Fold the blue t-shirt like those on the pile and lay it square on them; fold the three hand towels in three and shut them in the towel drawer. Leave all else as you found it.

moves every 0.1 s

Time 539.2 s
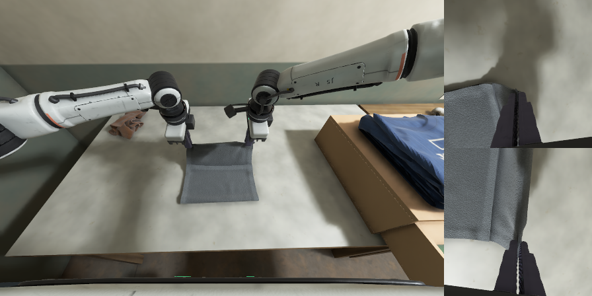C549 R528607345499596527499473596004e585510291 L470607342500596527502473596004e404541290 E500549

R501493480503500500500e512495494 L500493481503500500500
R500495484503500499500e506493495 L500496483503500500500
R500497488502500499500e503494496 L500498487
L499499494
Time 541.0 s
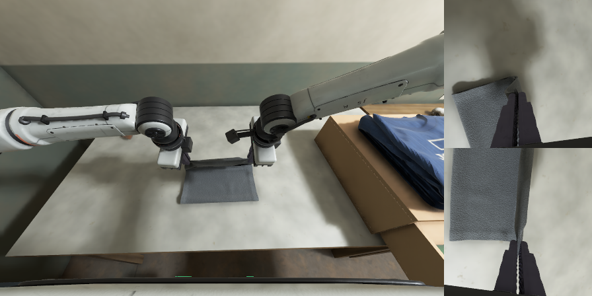C549 R528609326499595532498468595004e591506287 L471609324500595532508468594004e398542286 E500549

R501509483e503506501 L500509484
R501510483501500500500e504513503 L500510484501500500500
R501512484e503512504 L500512484501500500500e497521497
R501512485502500500500e499509504 L500513485501500501500e498534494
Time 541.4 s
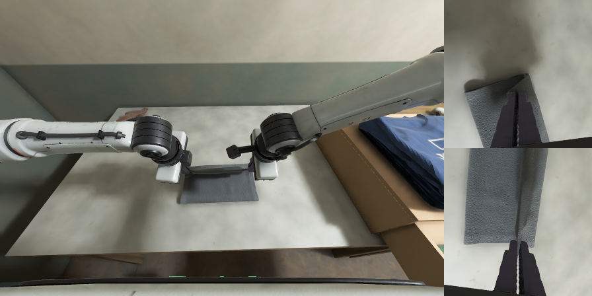C549 R528613319499594534498466594004e592510288 L471613317500594534509466594004e396546284 E500549

R501513486 L499513486502500500500e500536491
R500514487501501500500 L500513487e500531491
R500515487501500499500 L500514488e501527491
R501515488501500499500 L500515488501500501500e502524492
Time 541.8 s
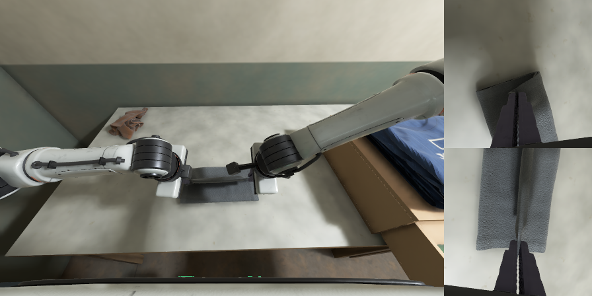C549 R528619313499593536498464593004e591513290 L471619311500594535509465593004e396560280 E500549

R501516489501500500500 L500516489e501521491
R501515490e500518505 L500516490501500500500e501519491
R501513492501500500500e503520504 L500513492501500500500e500515492
R501510495e503517503 L499510495e500510494
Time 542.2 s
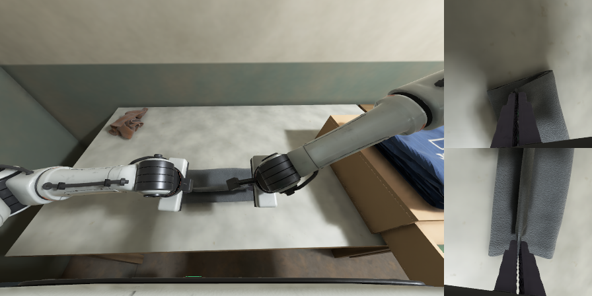C549 R529626309499593537498463593004e591520292 L471626306500593537509463593004e397569276 E500549

R500505498e503509501 L500505497
L500502499
hold
hold
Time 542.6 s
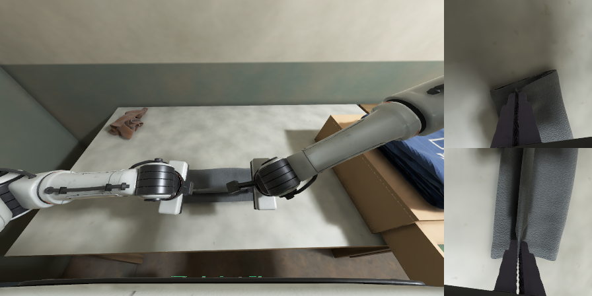C549 R528627308499593537498463593004e591523292 L471627306500593537509463593004e397570276 E500549

R501500500500500500518 L499500500500500500518
hold
hold
hold
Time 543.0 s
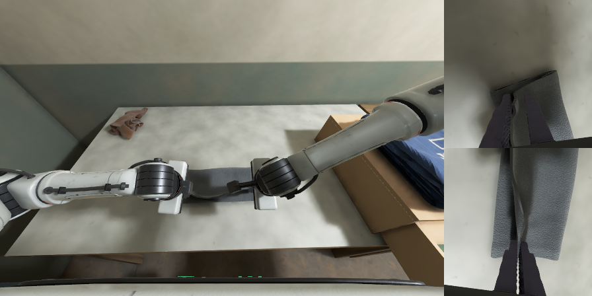C549 R529627308499593537499463593011e591522292 L471627306500593537509463593022e396570276 E500549

R499500500
hold
hold
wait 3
R500498496499500500504 L500498496499500500505
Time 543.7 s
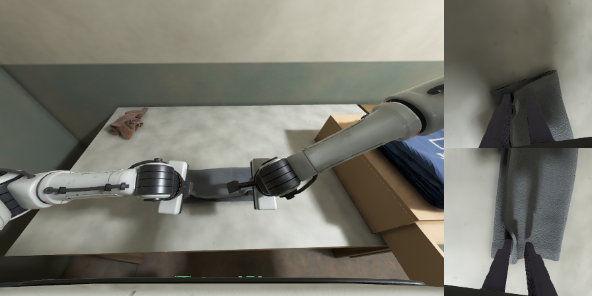C549 R529627308499593537499463593022e591523292 L471627306500593537509463593022e396570276 E500549

R500496492497500500515 L500496493497500500516
R501494492495500499500 L500494492495500500500
R501492493492500499522 L500492494493500500527
R500490497490500500500 L500490497490500500500
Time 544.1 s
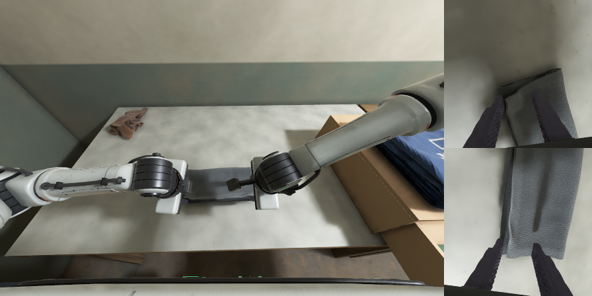C549 R529624305500595530498470595055e592520291 L471624302500595530509470595054e397569277 E500549

R500489500489500500508 L500489500489500500508
R500491501491500500500 L500491501491500500500
R499493501494500500500 L501493501493500500500
R500496501496500500500 L501496500
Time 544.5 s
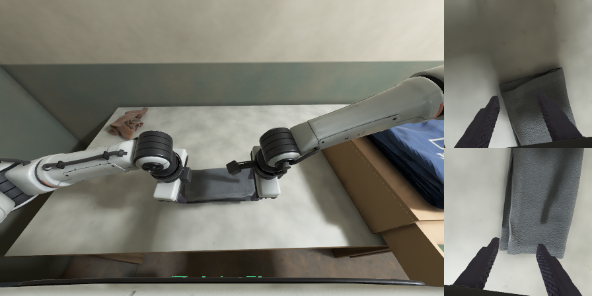C549 R529620305500599517498483599063e594517289 L471620303500599516509484598062e398566279 E500549

hold
R500500500
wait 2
R500500500
R500501500 L500501500
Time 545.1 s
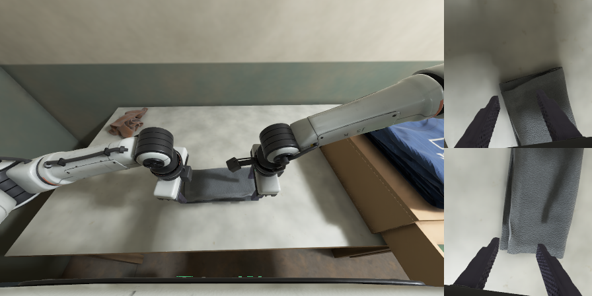C549 R529620305500599515498485599063e595517289 L471620303500599516509484598062e398566279 E500549

R500504500 L501504500499499500500
R500507499500500500497e497501502 L502507499499499500496
R501510498 L503510499
R501512498499500500500 L503512499500499500494
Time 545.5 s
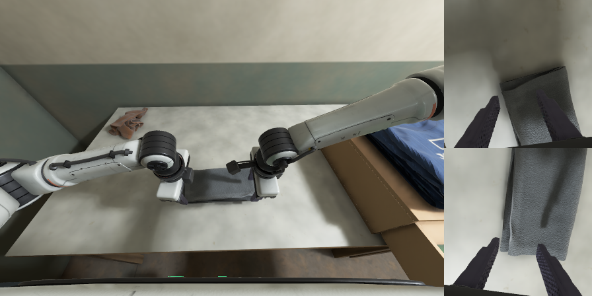C549 R529623305500599515498485599063e594518290 L472623302499599515508485599062e399568279 E500549

R500512499 L502512499499498499500
R500512500 L502512499
R500512500 L501512500500499500500
R500512500 L501512500500499500500
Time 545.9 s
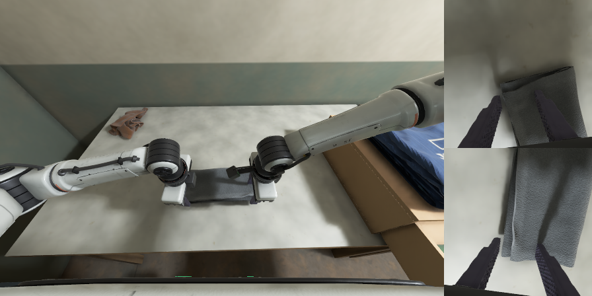C549 R529628304500599514498486599060e593522291 L473628302500599514506486599056e400570278 E500549

R500512499499500500500 L500512500
R500510500 L500510500
R500508500 L500508500500500500497
R500505500 L500505500
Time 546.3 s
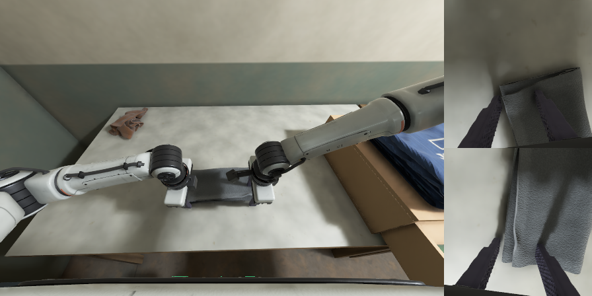C549 R529633304500599514498486599060e592525292 L473633302500599514505486599056e400572277 E500549

R500503500
hold
hold
L500502499
hold
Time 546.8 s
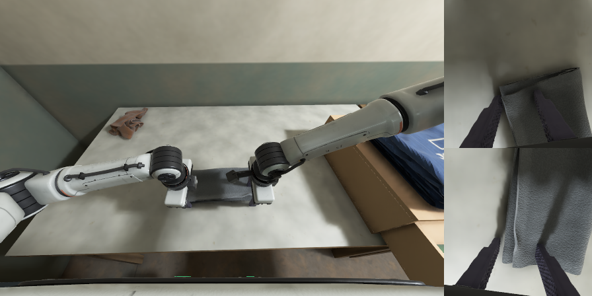C549 R529633305500599514498486599059e592525292 L473633302500599514505486599053e400572277 E500549

hold
R500502501500500500493 L500501500499500500495
R500502502500500500488 L500501501499500500490
R500502503 L500502501
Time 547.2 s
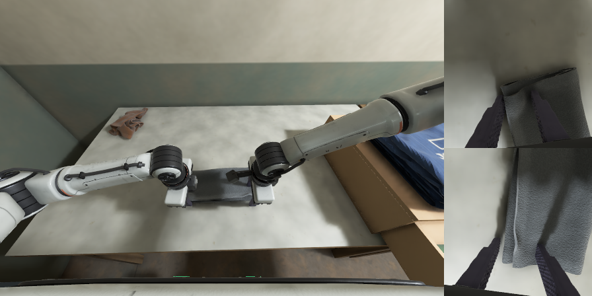C549 R529633305500599514498486599060e592525293 L473633303500599514505486599044e400572277 E500549

R500502504500500500483 L500502501499500500494
R500502504 L500502502
R500502501500500500492 L500502502499500500495
R500502501
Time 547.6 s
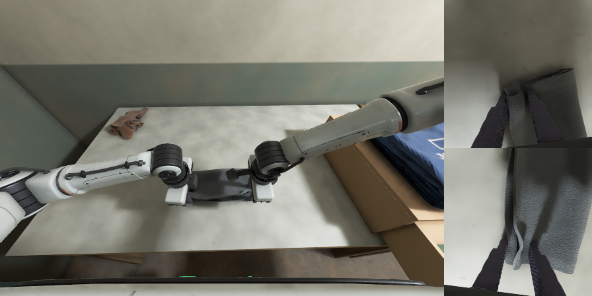C549 R529633306500599515498485599036e592525293 L473633304500599514505486599034e400572277 E500549

R501502501499500500495 L499502501500500500494e500497501
R501502502 L499502502
R501503502499500500494 L499502502499500500495
hold
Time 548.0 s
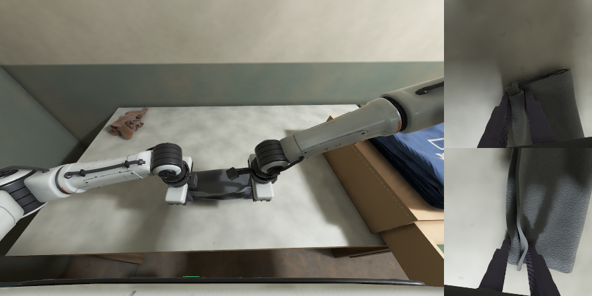C549 R529633307499599515498485599027e592525292 L473633304500599514505486599024e400571278 E500549

R501503502499500500493 L499503502499500501494
R501502503
R501503502499500499494 L499503502499500500494
R500503502 L499503503
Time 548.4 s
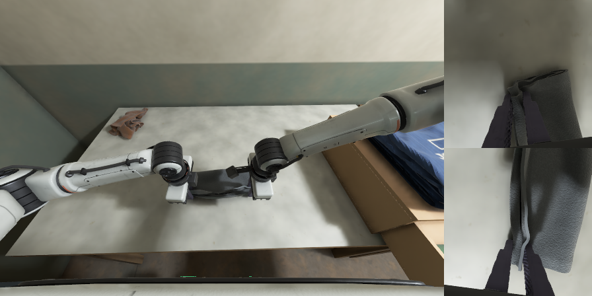C549 R529633308500599514498486599018e592525293 L473633305500599514505486599017e400571278 E500549

R500503502500500500491 L499503502500500501491
R501503503500500500491 L499503503500500501491
R501504503
R501503504 L498503503
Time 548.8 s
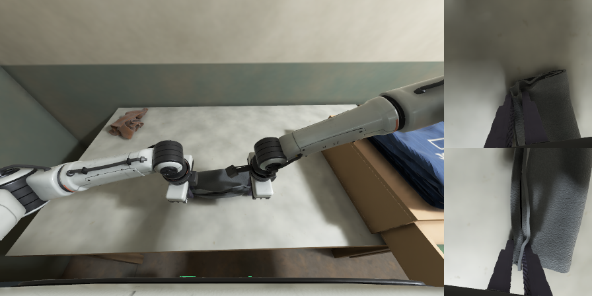C549 R529633309500599514498486599015e592525293 L473633306500599514505486599014e400571278 E500549

R501503504499501500493 L498503503499500500493
R501504504 L499503503
R501503503500500500500
R501503503 L499504502500500501500
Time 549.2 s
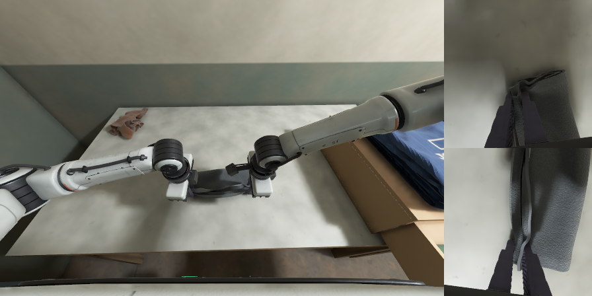C549 R529632309500599514498486599014e592525293 L473633307500599514505486599013e400571278 E500549

hold
hold
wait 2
R501498502 L498497502
R501491503501500500500e500490498 L498490504500500500500
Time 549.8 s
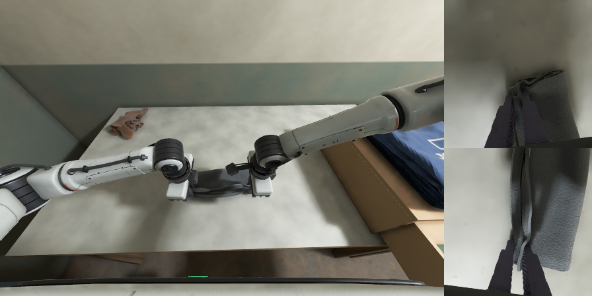C549 R529632310499599514498486599013e592525292 L473632307500599514505486599013e400571279 E500549

R502482505 L498482507501500500500
R501475507502501500500 L498475508502500501500
R501473509502501499500 L499473510503500501500
R501474511502500499500 L499474513503500500500
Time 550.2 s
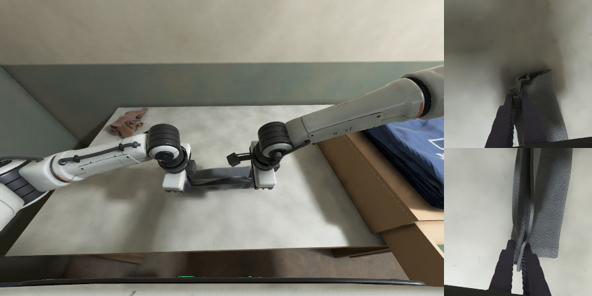C549 R529622313500599517499483599012e593518290 L472622310500599517505483598012e400567281 E500549

R500475513502500500500 L499475513502500500500e501486507
R500475513502500500500 L499475513502500500500e503485508
R501474511502500500500 L499474512502500501500e501487507
R501474509502500500500 L499474510502500500500e504486507
